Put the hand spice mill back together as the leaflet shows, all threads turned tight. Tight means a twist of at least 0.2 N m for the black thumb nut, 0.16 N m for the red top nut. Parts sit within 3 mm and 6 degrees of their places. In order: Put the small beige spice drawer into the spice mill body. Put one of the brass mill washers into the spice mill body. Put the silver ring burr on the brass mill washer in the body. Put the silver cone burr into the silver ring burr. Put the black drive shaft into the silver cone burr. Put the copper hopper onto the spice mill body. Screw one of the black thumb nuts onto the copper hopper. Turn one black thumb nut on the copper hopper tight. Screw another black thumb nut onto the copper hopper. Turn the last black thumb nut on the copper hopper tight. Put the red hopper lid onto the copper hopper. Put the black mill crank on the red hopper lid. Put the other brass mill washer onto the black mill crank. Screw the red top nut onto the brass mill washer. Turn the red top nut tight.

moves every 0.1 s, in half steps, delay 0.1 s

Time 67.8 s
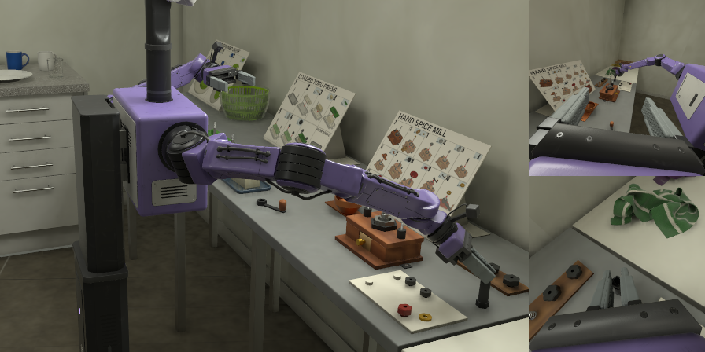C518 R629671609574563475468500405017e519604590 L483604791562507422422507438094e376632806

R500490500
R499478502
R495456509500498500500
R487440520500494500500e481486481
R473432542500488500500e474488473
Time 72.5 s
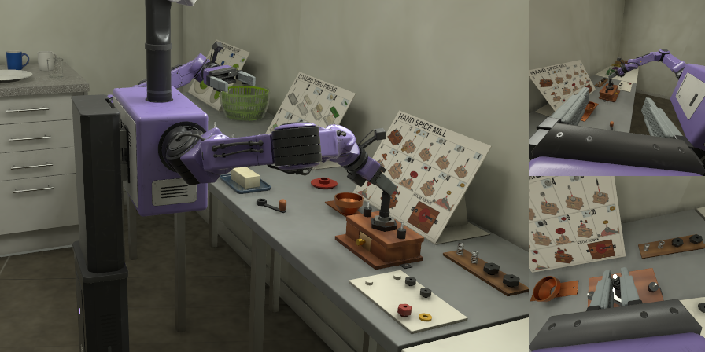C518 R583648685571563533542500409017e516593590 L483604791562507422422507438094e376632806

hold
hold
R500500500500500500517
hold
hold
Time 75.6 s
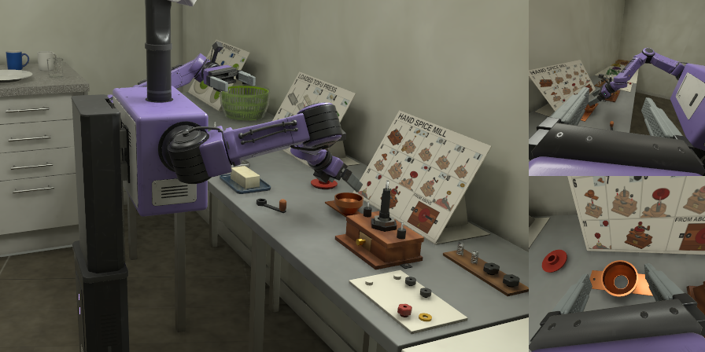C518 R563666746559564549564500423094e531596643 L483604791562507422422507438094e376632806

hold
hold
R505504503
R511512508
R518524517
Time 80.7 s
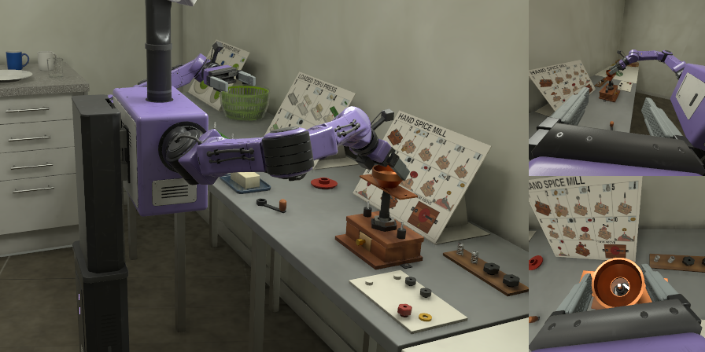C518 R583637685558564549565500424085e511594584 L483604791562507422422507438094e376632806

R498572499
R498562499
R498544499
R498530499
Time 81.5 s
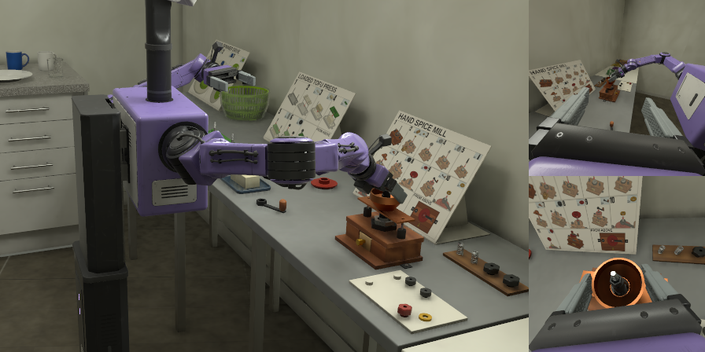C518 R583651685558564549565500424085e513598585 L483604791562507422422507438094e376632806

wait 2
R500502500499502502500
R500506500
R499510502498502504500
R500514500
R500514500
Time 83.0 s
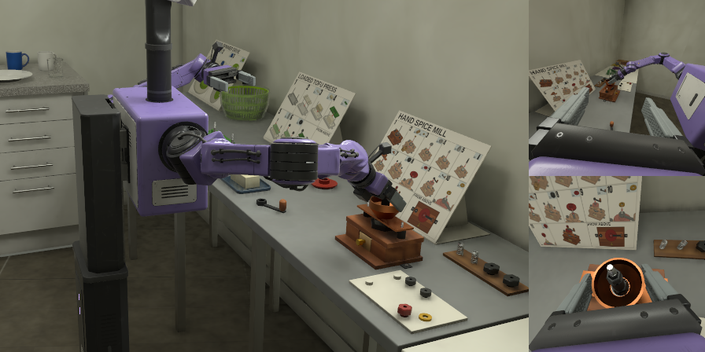C518 R583657685558566548564500423085e515599586 L483604791562507422422507438094e376632806

hold
hold
R498502499500500500510
R498504499
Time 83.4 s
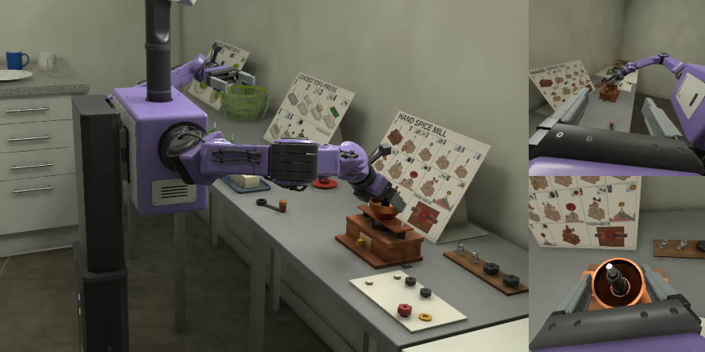C518 R583657685558565549564500423085e515600586 L483604791562507422422507438094e376632806

R500502500
R500494500
R500482500
R498464499497498501500
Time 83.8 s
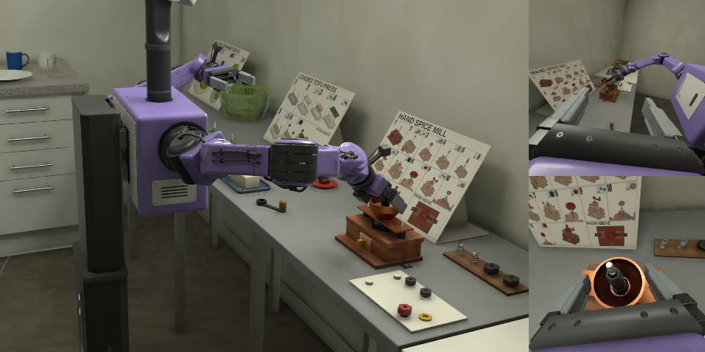C518 R583657685558565549564500423094e515600586 L483604791562507422422507438094e376632806

R496450495496496503500
R488450485495490504500
R479468471493484510500
R468492454486472513500
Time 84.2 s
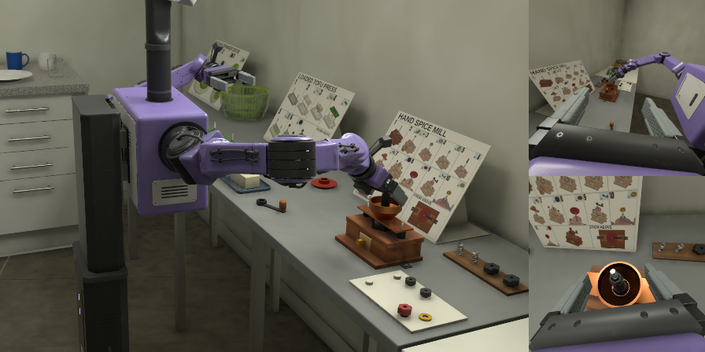C518 R582651685557567549565500424094e513598585 L483604791562507422422507438094e376632806

R459512437482460517460
R462524423474448520460
R471532410467438523460
R486538402461430522487
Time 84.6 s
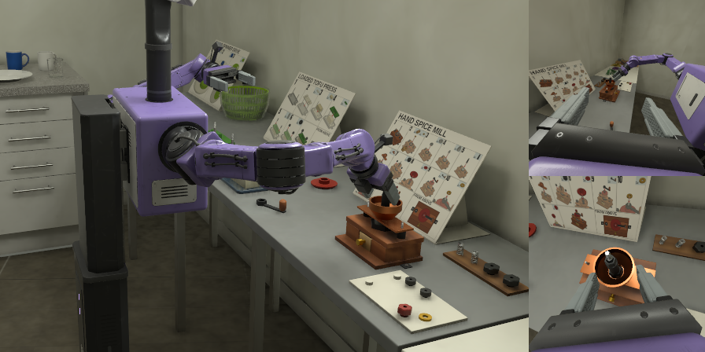C518 R577651676542575551578499437054e507600579 L483604791562507422422507438094e376632806

R502538397458424523500
R517538396456422520500
R527538394454422514500
R537538393451422508500
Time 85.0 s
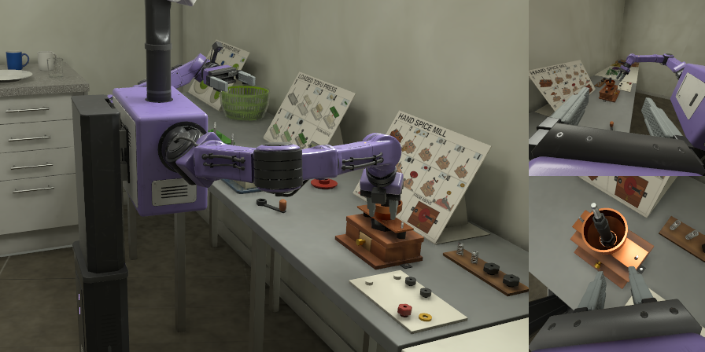C518 R576657660514589544596499471041e507600579 L483604791562507422422507438094e376632806

R542536391449424502500
R546534396449426498500
R546532400454432494500
R543532414462440491500
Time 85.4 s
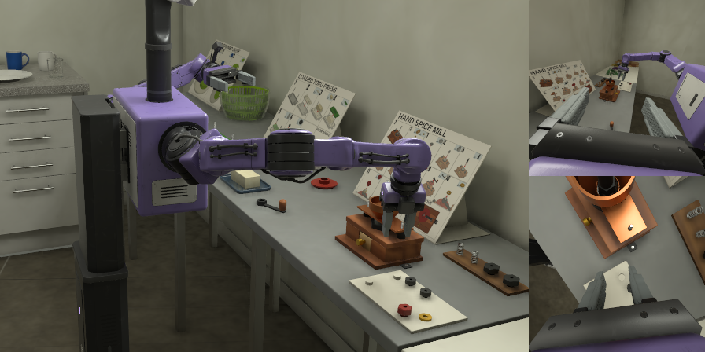C518 R583663642497598519598499517041e515593589 L483604791563507422422507438094e376632806

R536538428469452490500
R524544450477466492500
R517548468485480494500
R508542484
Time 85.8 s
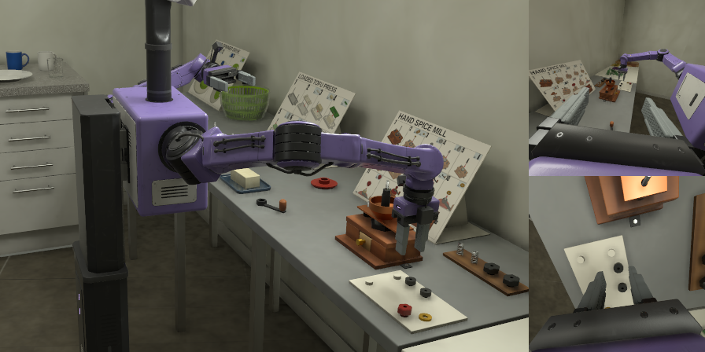C518 R588668632499600504591500541041e517593591 L483604791563507422422507438094e376632806

R504532493496496498500
R501520498498498499500
hold
hold
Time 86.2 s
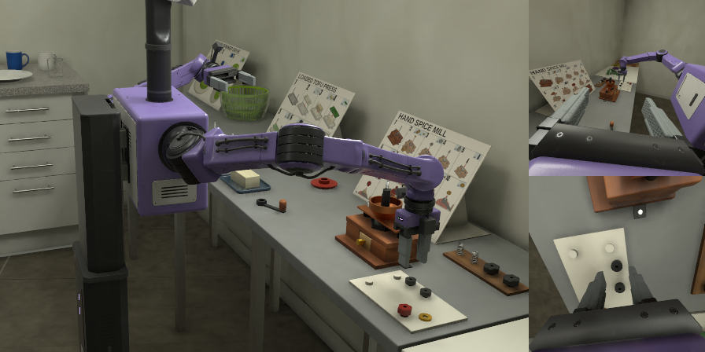C518 R589674630500600500589500545041e518595592 L483604791562507422422507438094e376632806

hold
R500502500
R500510500
R498522499
R500536500
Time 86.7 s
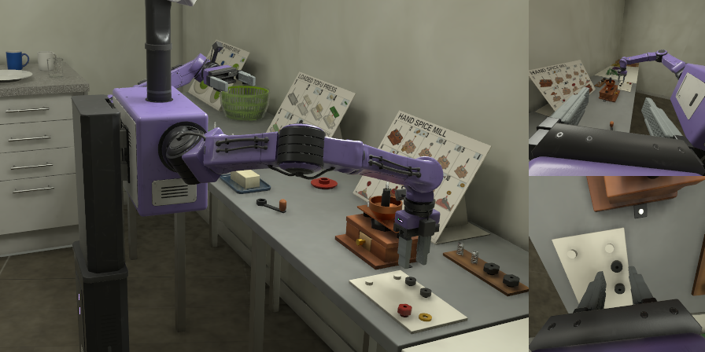C518 R589675630500600500589500545041e518595592 L483604791562507422422507438094e376632806

R501548498
R501552498
R500548500
R500536500
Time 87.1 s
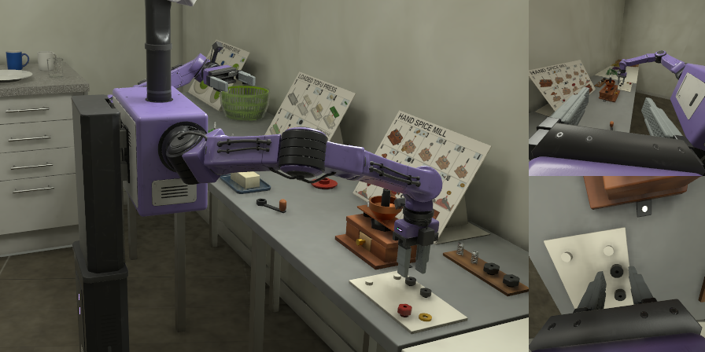C518 R589682630500600500589500545041e520598593 L483604791562507422422507438094e376632806

R500524500
R500512500
hold
hold
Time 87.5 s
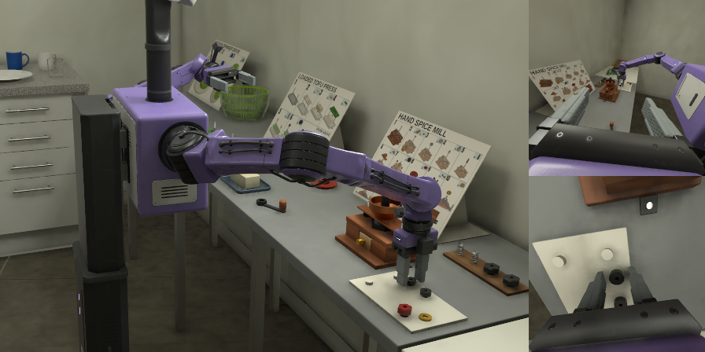C518 R589686630500600500589500545041e521599594 L483604791562507422422507438094e376632806

R500500500500500500479
hold
hold
hold
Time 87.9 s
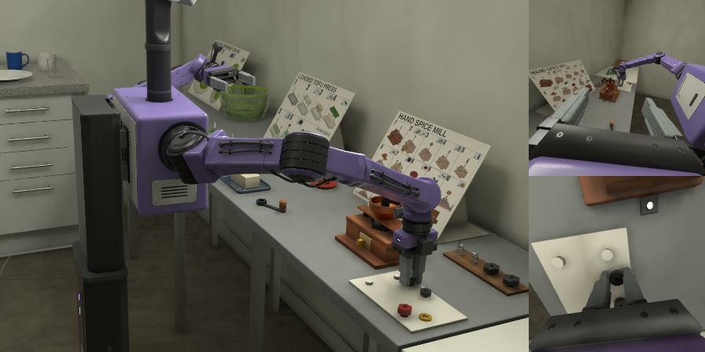C518 R589686630500600500589500545024e521599594 L483604791562507422422507438094e376632806

hold
R500500500500500500494
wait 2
R500488500
R500474500
R500448504500496500500
R500432513500490500500
R499426531500480500500
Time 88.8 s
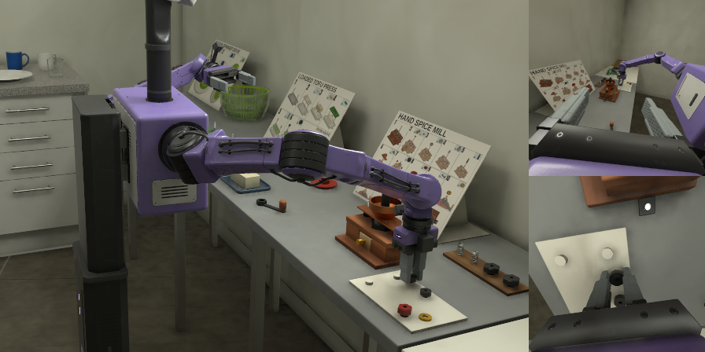C518 R589683630500600500589500545024e520598593 L483604791562507422422507438094e376632806

R502432548500468500500
R502440564500458500500
R505446573500452500500
R504446577500450500500
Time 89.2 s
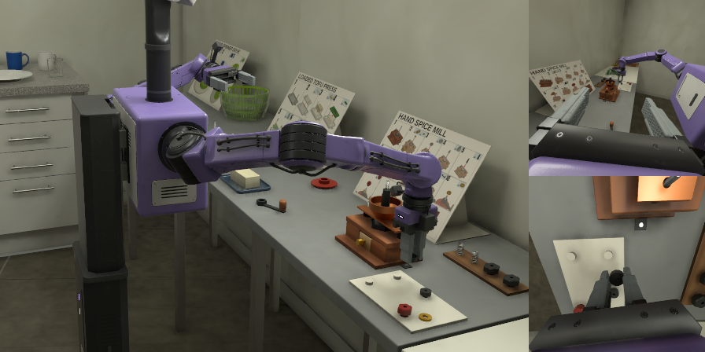C518 R589672636500600500582500557024e520593595 L483604791562507422422507438094e376632806

R504448577500450500500
R503446576500448500500
R503448576500448500500
R503448576500448500500
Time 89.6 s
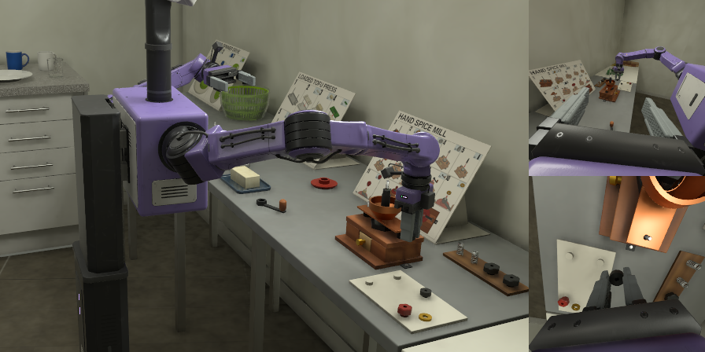C518 R590663649500600500560500580024e523588604 L483604791562507422422507438094e376632806

R505450575500450500500
R505458568500456500500
R503468558500462500500
R501492541500472500500
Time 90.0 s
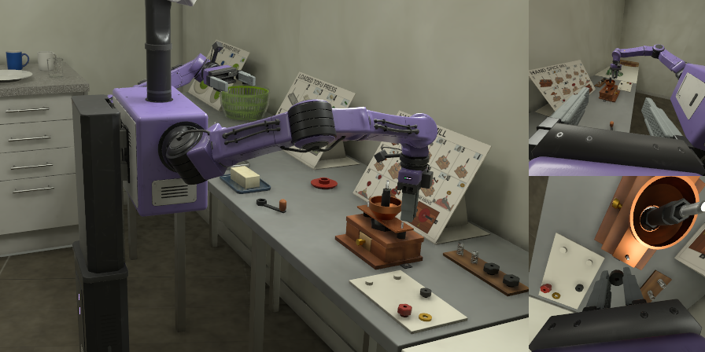C518 R591656660500600500540500592024e525586610 L483604791562507422422507438094e376632806

R502512526500482500500
R500524513
R502524505
hold
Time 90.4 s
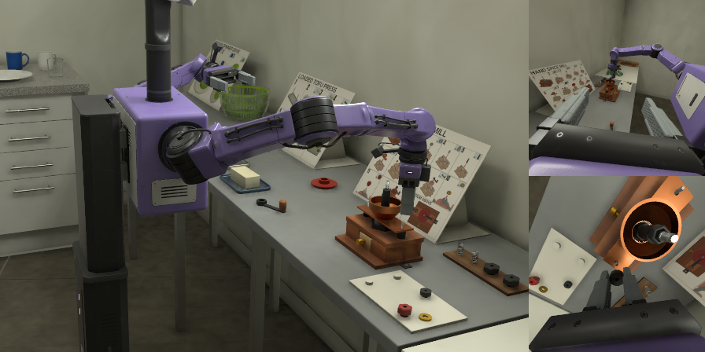C518 R591656665500600500528500596024e526586614 L483604791562507422422507438094e376632806

hold
R498502499
hold
hold
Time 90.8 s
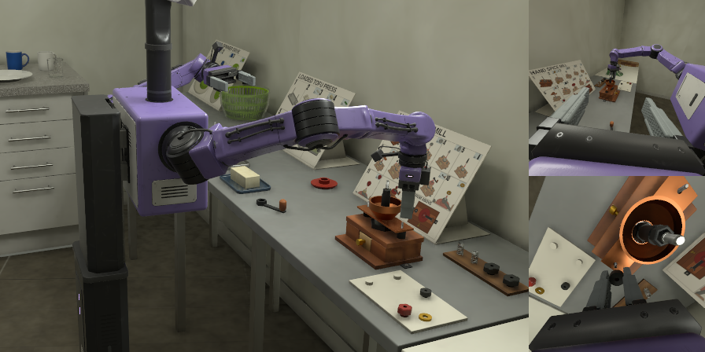C518 R591658666500600500527500596024e526587614 L483604791562507422422507438094e376632806

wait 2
R497504501
R495508502
R492512502
R492512502
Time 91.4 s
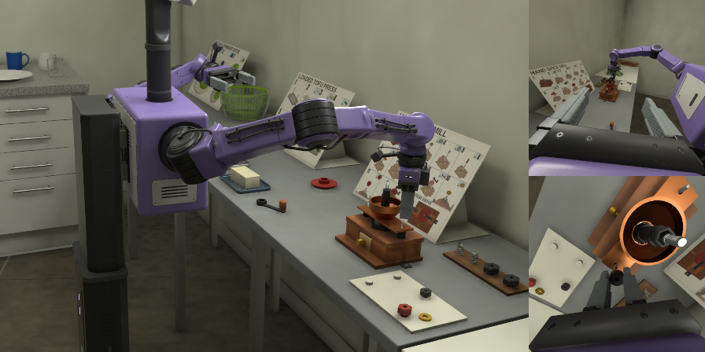C518 R590659666500600500528500596024e526587614 L483604791562507422422507438094e376632806

R492512502
R493512501
R495514502
R497516501
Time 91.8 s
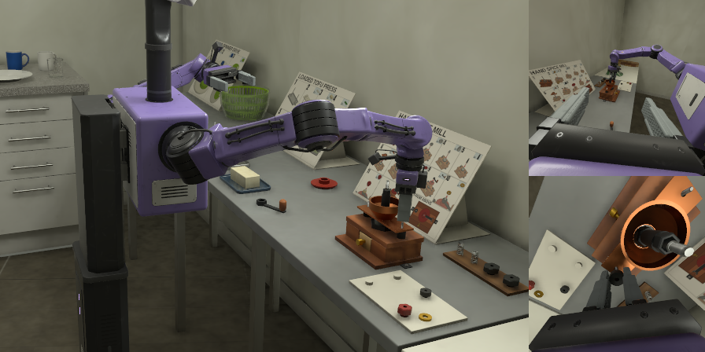C518 R589660666500600500528500596024e526588614 L483604791562507422422507438094e376632806

R497516501
R500516500
R500514500
R500512500
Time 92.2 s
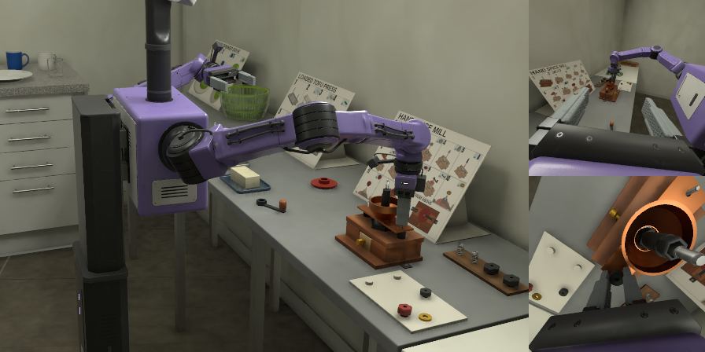C518 R589663666500600500528500596024e527589613 L483604791562507422422507438094e376632806

R500508500
hold
hold
R500502500500546500500
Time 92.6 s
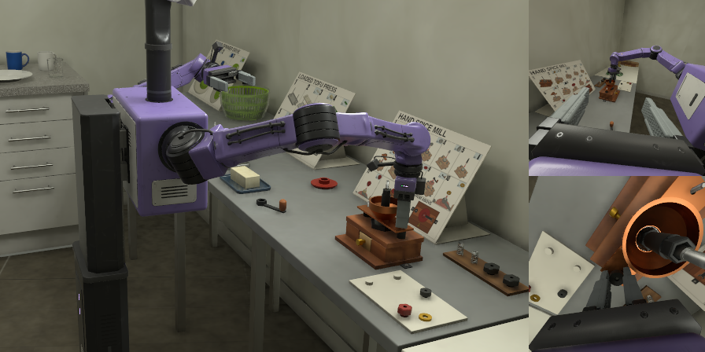C518 R589664666500600500528500596024e527589613 L483604791562507422422507438094e376632806

R500502500500592500500
R500502500500632500500
R502502501500648500500
R502502501500652500500
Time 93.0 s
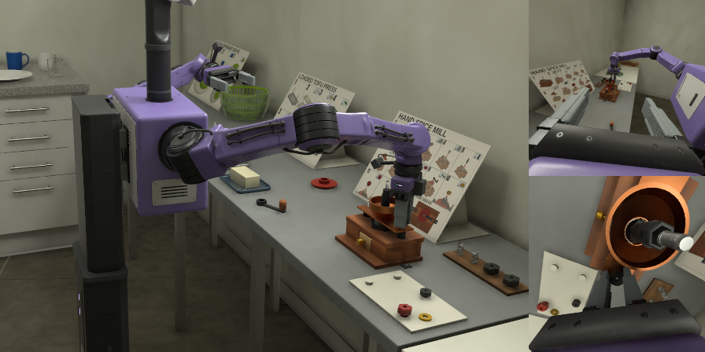C518 R589664666500600500560500580024e527589614 L483604791562507422422507438094e376632806

R500502500501654498500
R500502500501654498500
R500502500501654498500
R500502500500656500500
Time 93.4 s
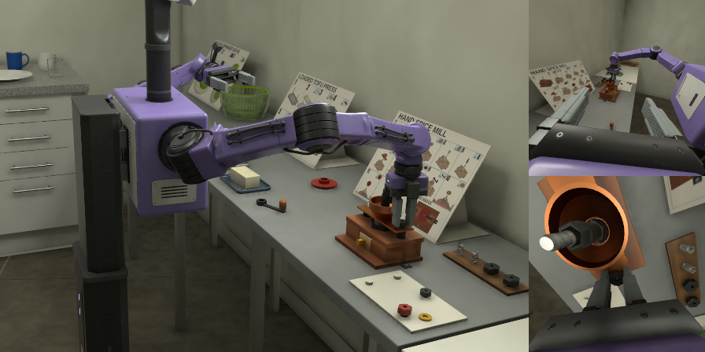C518 R589664666500600500599500510024e527589614 L483604791562507422422507438094e376632806

R500502500500656500500
R500502500500656500500
R500502500500654500500
R500502500500654500500
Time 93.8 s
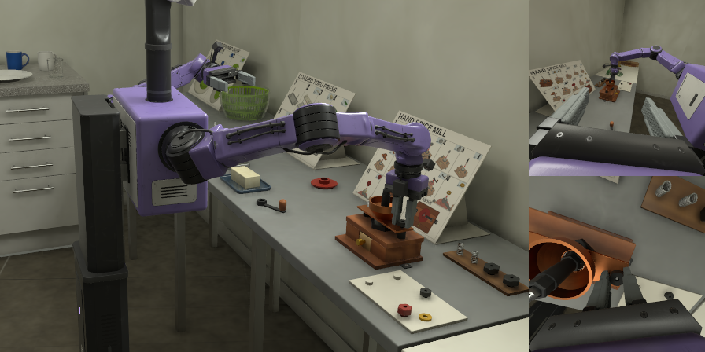C518 R589664666500600500574500432024e527589614 L483604791562507422422507438094e376632806

R500502500500654500500
R500502500500654500500
R500502500500654500500
R500502500500654500500
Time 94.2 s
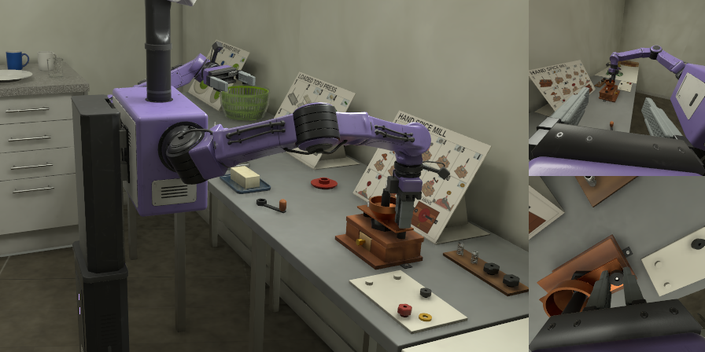C518 R589664666500600500499500400024e527589614 L483604791562507422422507438094e376632806

R500502500500654500500
R499502502501656498500e496492503
R499502502501656498500
R499502502501656498500
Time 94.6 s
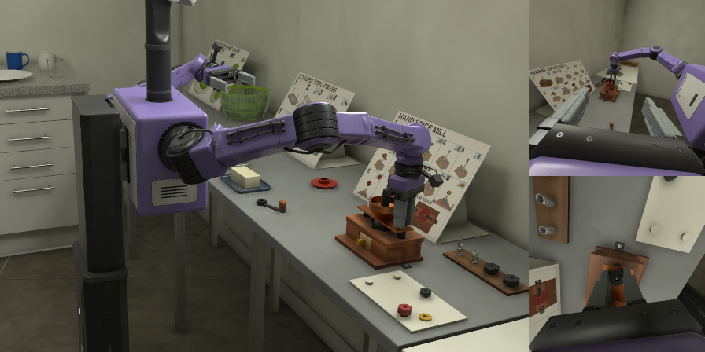C518 R589665666500600499425499433024e527589614 L483604791562507422422507438094e376632806

R499502502500654500500
R499502502500654500500
R499502502500654500500
R499502502501654498500
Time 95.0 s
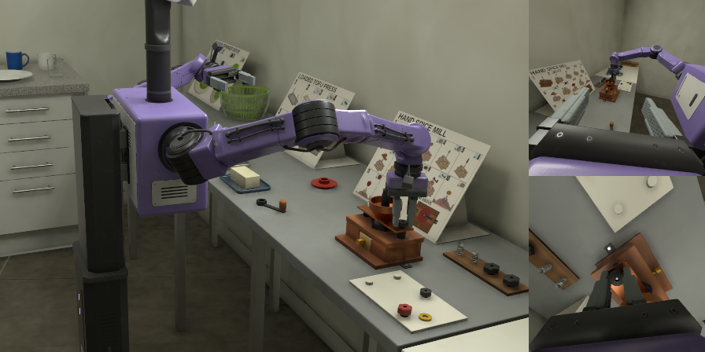C518 R589665666500600500401500511024e527588615 L483604791562507422422507438094e376632806

R499502502501646498500
R499502502500608500500
R499502502500562500500
R500502500500526500500
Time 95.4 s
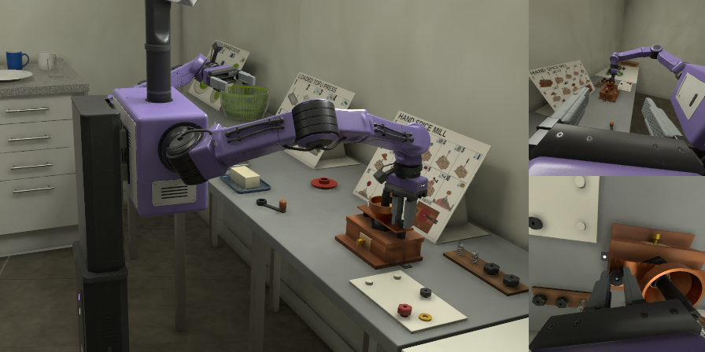C518 R589665666500600500438500578024e526587615 L483604791562507422422507438094e376632806

hold
hold
hold
hold
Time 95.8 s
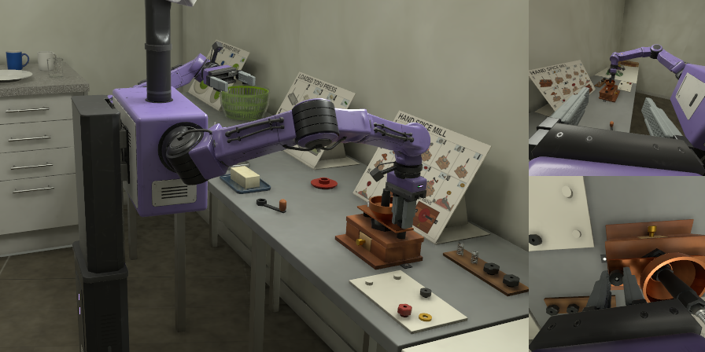C518 R589665666500600500447500585024e526587615 L483604791562507422422507438094e376632806

R499502502500498500510
R499502502500498500505
R502500501
hold
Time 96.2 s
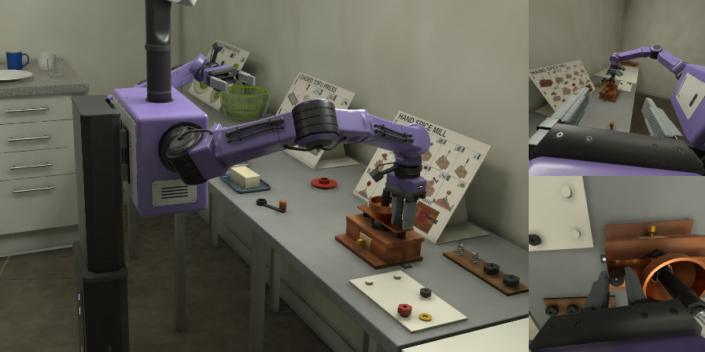C518 R589665666500600500447500585029e526587615 L483604791562507422422507438094e376632806

R501498498500476500500
R500500500500434500500
R500500500500392500500
R500500500500364500500
R501500498500354500500
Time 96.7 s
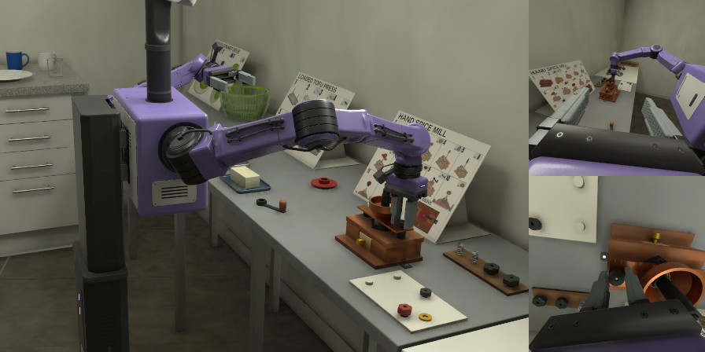C518 R589665666500600500421500561029e527588614 L483604791562507422422507438094e376632806

R501500498500352500500
R500500500500352500500
R500500500500352500500
R500500500500352500500
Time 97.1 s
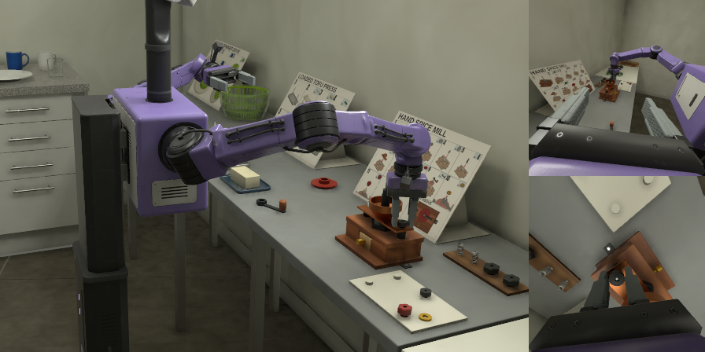C518 R589665666500600500400500496029e527588614 L483604791562507422422507438094e376632806

R500500500500352500500
R500500500500352500500
R500500500500352500500
R500500500500352500500
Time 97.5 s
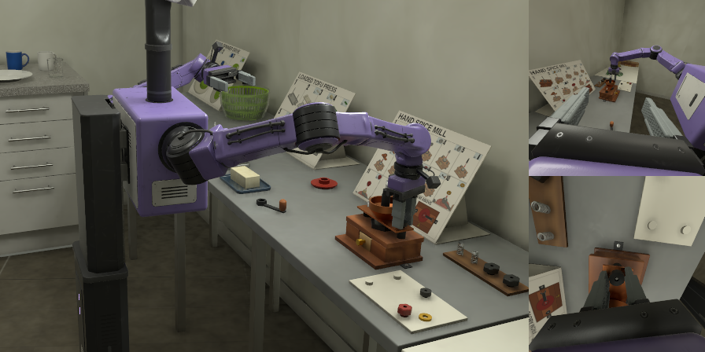C518 R589665666500600500434500425029e527589614 L483604791562507422422507438094e376632806

R500500500500352500500
R500500500500350500500
R500500500500350500500
R500500500500350500500
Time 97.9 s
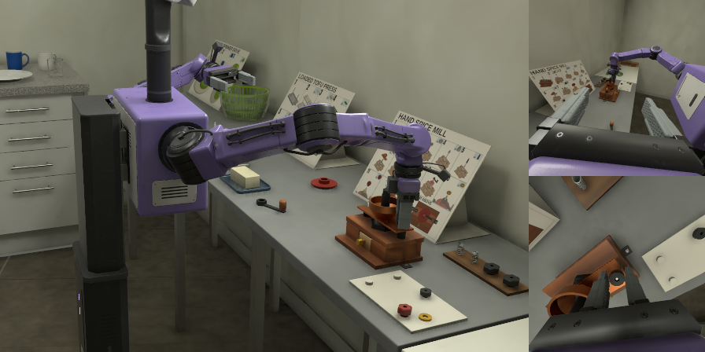C518 R589665666500600500508500400029e527589614 L483604791562507422422507438094e376632806

R500500500500352500500
R498500499500352500500
R498500499500352500500
R500500500500352500500
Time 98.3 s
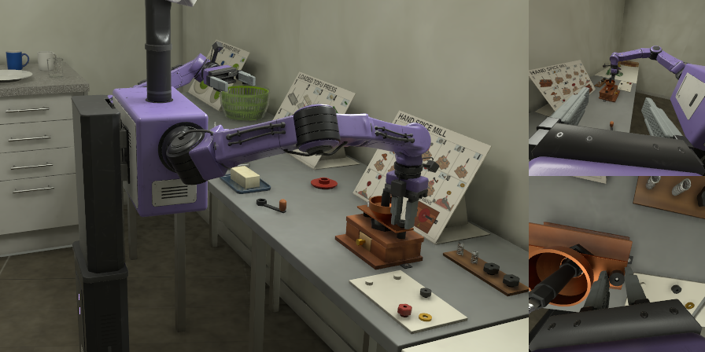C518 R589665666500600500584500445029e527590613 L483604791562507422422507438094e376632806

R500498500500352500500
R500500500500352500500
R500500500500352500500
R500500500500352500500
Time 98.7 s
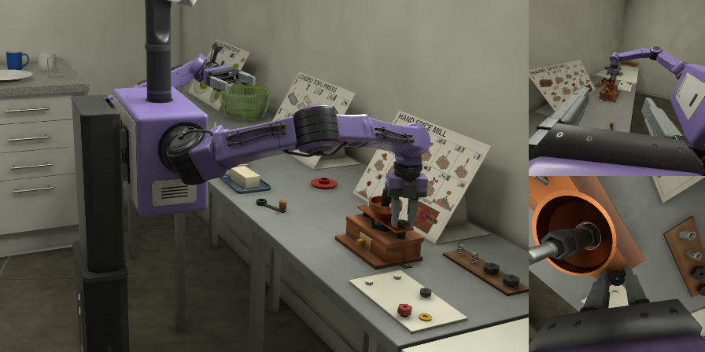C518 R589665666500600500598500522029e527590613 L483604791562507422422507438094e376632806

R500500500500352500500
R500498500500376500500
R500500500499418502500
hold
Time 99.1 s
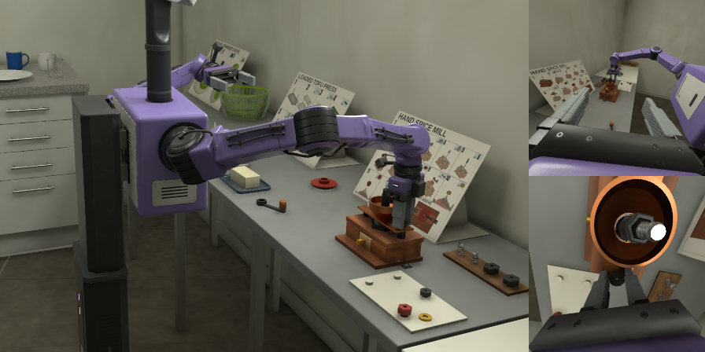C518 R589665666501600500561500579029e527590613 L483604791562507422422507438094e376632806

hold
R501500498500496500491
hold
hold
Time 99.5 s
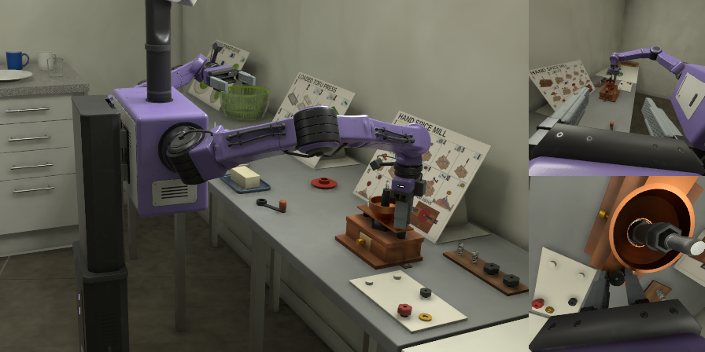C518 R589665666500600500547500588027e527590613 L483604791562507422422507438094e376632806

hold
R500498500500524500500
R500498500500568500493e498492504
R500498500500610500504
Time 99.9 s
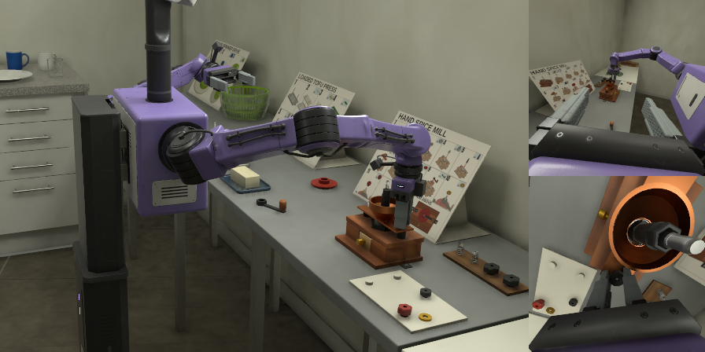C518 R589665666500600500551500586024e527590613 L483604791562507422422507438094e376632806

R500498500500636500500
R500498500500644500500
R500500500500648500500
R500500500500648500500
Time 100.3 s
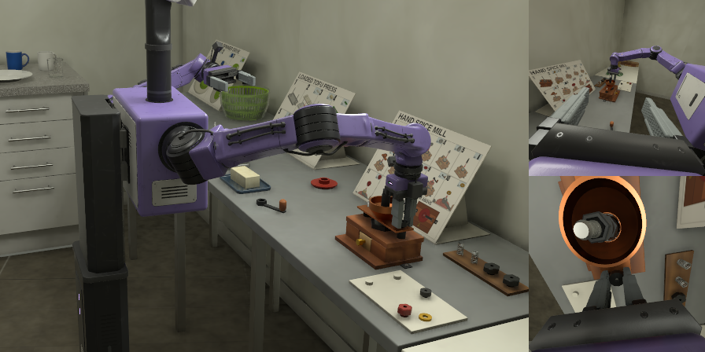C518 R589665666500600500594500533024e527590613 L483604791562507422422507438094e376632806

R500500500500648500500
R500500500500648500500
R500500500500648500500
R498498499500650500500
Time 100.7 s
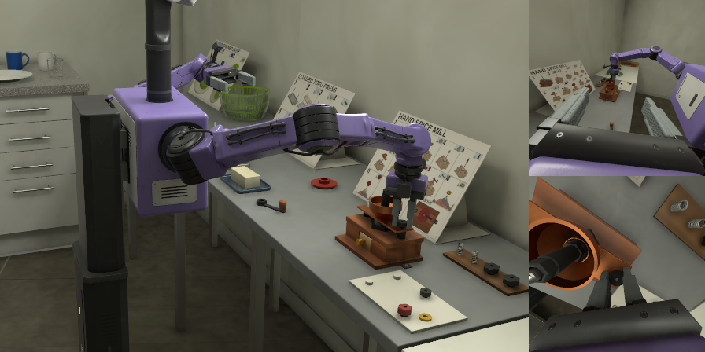C518 R589665666500600500589500455024e527590614 L483604791562507422422507438094e376632806

R498500499500650500500
R498500499500648500500
R498500499500648500500
R498500499500648500500
